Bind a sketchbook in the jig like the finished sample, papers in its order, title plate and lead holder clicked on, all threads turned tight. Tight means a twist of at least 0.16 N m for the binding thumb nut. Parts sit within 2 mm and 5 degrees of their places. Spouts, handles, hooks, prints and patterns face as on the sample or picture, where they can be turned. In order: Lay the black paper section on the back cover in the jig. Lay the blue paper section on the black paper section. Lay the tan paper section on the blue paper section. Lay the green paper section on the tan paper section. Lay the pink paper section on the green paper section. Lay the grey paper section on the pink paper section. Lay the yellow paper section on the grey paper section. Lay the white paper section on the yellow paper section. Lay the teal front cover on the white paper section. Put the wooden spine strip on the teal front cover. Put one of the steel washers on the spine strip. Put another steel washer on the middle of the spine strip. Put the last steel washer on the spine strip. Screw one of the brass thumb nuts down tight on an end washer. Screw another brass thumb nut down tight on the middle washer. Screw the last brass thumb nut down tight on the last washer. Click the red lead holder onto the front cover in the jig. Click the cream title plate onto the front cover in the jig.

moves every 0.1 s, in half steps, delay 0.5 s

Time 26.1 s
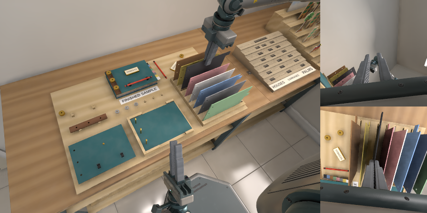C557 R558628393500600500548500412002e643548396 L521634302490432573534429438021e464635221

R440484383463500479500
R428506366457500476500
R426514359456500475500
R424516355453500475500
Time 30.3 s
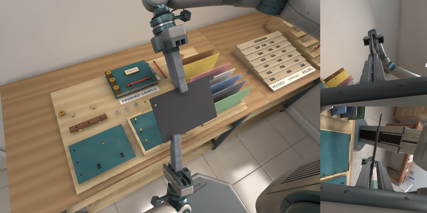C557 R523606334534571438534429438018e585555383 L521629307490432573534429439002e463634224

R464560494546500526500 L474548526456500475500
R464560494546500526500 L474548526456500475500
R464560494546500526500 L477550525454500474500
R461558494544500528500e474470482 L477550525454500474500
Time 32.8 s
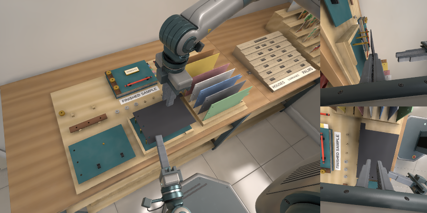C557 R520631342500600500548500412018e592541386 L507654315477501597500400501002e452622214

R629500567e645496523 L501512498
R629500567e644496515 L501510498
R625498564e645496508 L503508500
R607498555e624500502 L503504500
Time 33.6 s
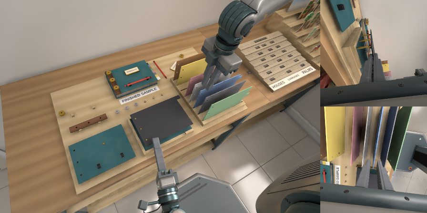C557 R558631362499600500548500412018e636539395 L506656314477500597500400500002e452622213

hold
R503498500
hold
R503500500 L501500498
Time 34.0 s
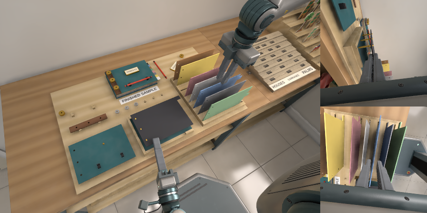C557 R571631369499600500548500412018e648539395 L506657314477500597500400500002e453622213

R501512498 L500506500494500495500
R501528498 L500514500488500493500
R501550498 L502520501482498488500
R501560498 L502522501480498489500
R501552498 L503516500485500490500
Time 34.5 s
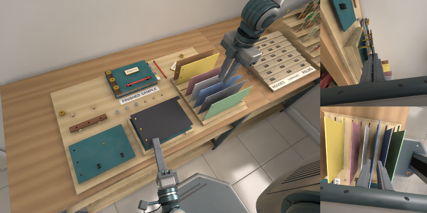C557 R572631369500600500548500412018e649539395 L506657314477500597500400500002e453622213

R501534498
L501502498497500498500
hold
hold
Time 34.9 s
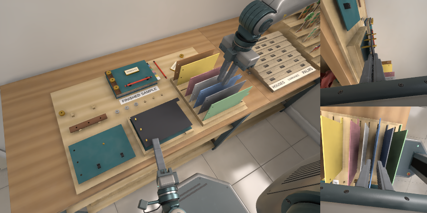C557 R572637369500600500548500412018e648543396 L506660314476509597496400508002e452622213

hold
R501500498500500500482 L501500498500500500510
L501500498500500500506
hold
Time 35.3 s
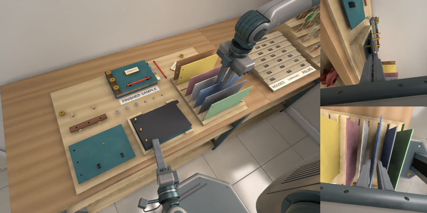C557 R572642369500600500548500412018e647546396 L506661314477513596493401512002e452621213

L501498498
hold
hold
R501476498 L504498498
R501448498e505464497 L507498495
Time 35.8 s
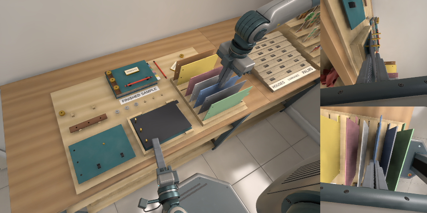C557 R572642369500600500548500412002e647546396 L506661314477513596493401512006e452621213

R501406498e513438493 L513498490e503504505
R502376497e519422489 L518498484
R502354497e520414485 L522498479
R502346497e522410482 L525498479
R499350494498500499500e513414480 L522496479502500501500
R490364487494500498500e495426481 L519492482506500502500
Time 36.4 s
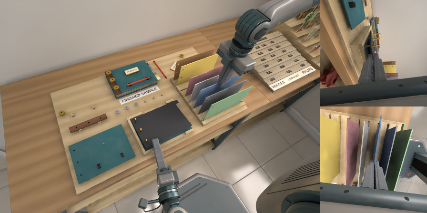C557 R571638369500600500548500412002e648542395 L506661314476513596493401512006e452621213

R465404467485500490500e452448490 L518480487517500508500
R436446446472500483500e403478500 L517466488527500514500
R412484427463500479500e365506505 L519454489537500521500
R397504418457500476500e345528505 L520448488543500524514
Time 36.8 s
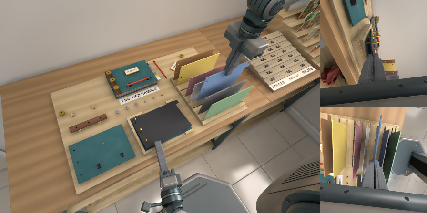C557 R571617369500600500548500412002e651529393 L509661311477513596493401512006e453623213

R392514411453500475500e339546500 L521444486546500526500
R391518408453500475500 L524442483547500527500
R391518408453500475500 L525440482547500527500
R391516408453500475500 L525440482547500527500
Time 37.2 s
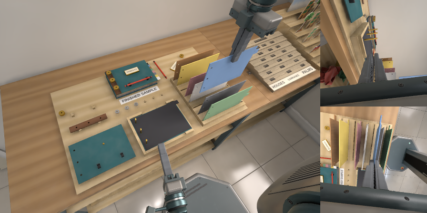C557 R566602364505600491548490413002e641523392 L512658309476504597498400504006e456626212

R389516409453500475500 L527440483548500526500
R392514411455502477500 L527442483548500526500
R407512424461502479500 L527442483548500526500e513520536
R429508441470500484500 L526444480546500526500
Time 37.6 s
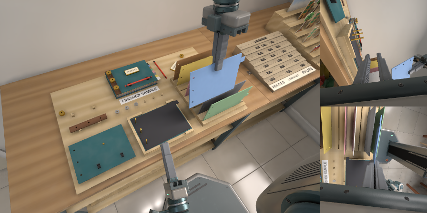C557 R549604352518593468544463418002e616530392 L514650307477478595511403480020e460630214

R459504462482500491500 L524452483540500524500
R481500479 L522460489531500519500
L512460507
L504458524511502506500
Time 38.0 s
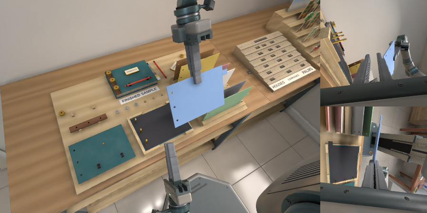C557 R532607339530579446538439431002e593543386 L518641304482452586523413457020e463633217

L498460534
L497466533
L497476523
hold
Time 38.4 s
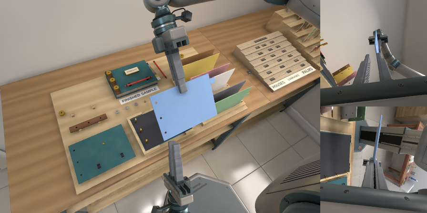C557 R524608333534571438534430437002e586548383 L521634302489434574533427440020e464635221

hold
hold
L503498500
L503498500500500500480
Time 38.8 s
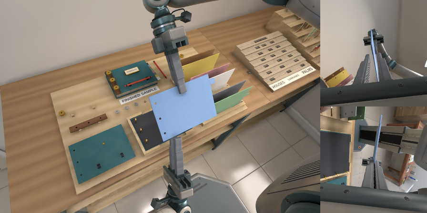C557 R524608333534571438534430438002e585548383 L520629307490432572534429438020e462634224

hold
hold
hold
R503500500499500502500
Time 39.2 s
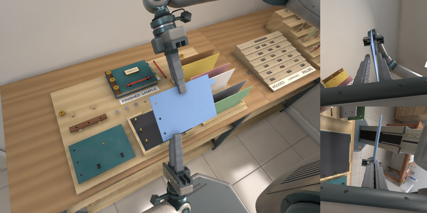C557 R524608332534571438534430437002e585548383 L520628308490432572533429438020e462633224

Re498496499
hold
hold
hold
hold
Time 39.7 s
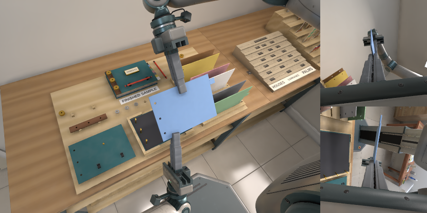C557 R524608333534571438534430438002e585548383 L520628308490432572534429438002e462633224

R504498498500500500516
hold
hold
hold
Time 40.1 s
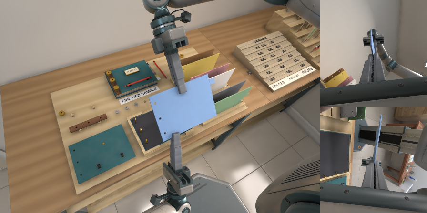C557 R524608333534571438534429438002e585547383 L520628308490432573534429438002e462633224

R503496500 L504500498
R499490504 L508506493
R496484512 L510512487
R489482517503500502500 L511522483498500499500
R483488518509500505500 L510528485492500497500
R477508513520500511500 L501536496482500491500e503502490
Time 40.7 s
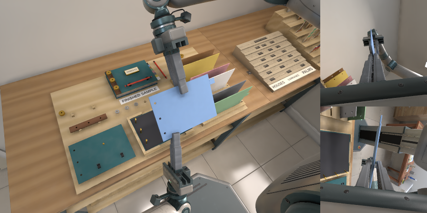C557 R524608333534571438534429438018e585547383 L520628308490432572533429438002e462633224

R472530503529500518500 L490540510470500484500e496496486
R468548498538500523500 L481544521462500480500e488488483
R467556494541500525500 L477546525457500476500e485484480
R464558494546500526500 L474548526456500475500
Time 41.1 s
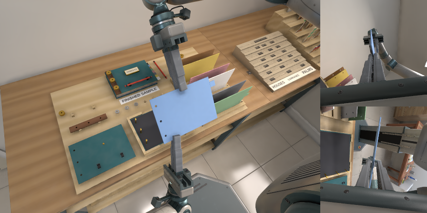C557 R523606335533572439534430437018e584546382 L521631306490433573533428439002e463634223

R464560494546500526500 L474548526454500474500
R461560494546500526500 L476548527454500474500
R461560494546500526500 L476548524456500475500
R461558494546500526500 L478548524456500475500
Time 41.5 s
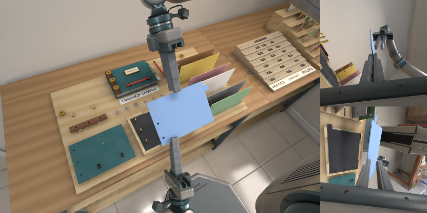C557 R518612335526584452540445426018e583542381 L519637308484447584526416452002e462633220

R463554496544500528500 L478548521456500475500e474474497
R468546495538500523500 L482540519462500477500e476476501
R475534496531500519500 L487532513470500484500
R487520497 L493520509480500489500
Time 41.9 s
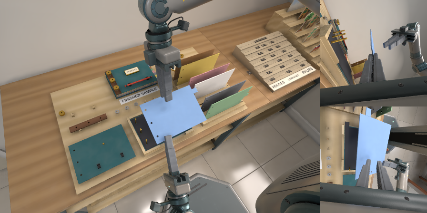C557 R512621334515595474546470416018e580536378 L515645313479472594514404474002e459630217

R494510498
R500502500505500504500
hold
R503498500
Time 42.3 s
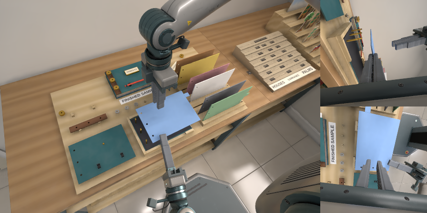C557 R506629334503600495548494412018e575532373 L511652316476495597502400495002e456627216

hold
R504498501
R513498516 L500498497
R525498536 L495500493
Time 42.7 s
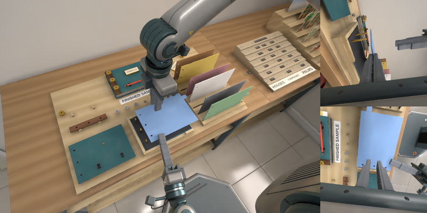C557 R505631334500600500548500412018e574531372 L511653317476500597500400500002e455626216

R543498568e553494537 L489502488
R559500593 L483502486
R568500613 L480504484
R573500620 L481502485502500501500
R575500621 L486502489
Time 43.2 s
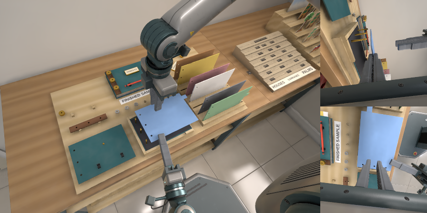C557 R505631335500600500548500412018e575530373 L511653316476500597500400500002e455625216

R576500622 L492502494
R576498622 L498504496
R576498622e597506539 L501508498
R575498624e593506534 L501510498
